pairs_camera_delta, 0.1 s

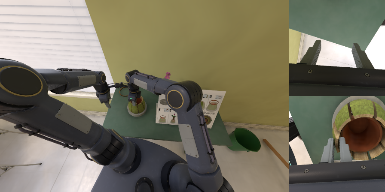R -71 54 696, -3 72 69, 19 -67 72, 10. L -240 43 662, 0 61 79, 17 78 -60, 63. Base. Camera 736, 0 -61 -80

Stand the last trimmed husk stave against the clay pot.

R: position x=+0 y=+3 z=+5 rotation rx=+0.0 ry=+0.1 rz=+0.2 grip=-10 | L: position x=+0 y=+0 z=+0
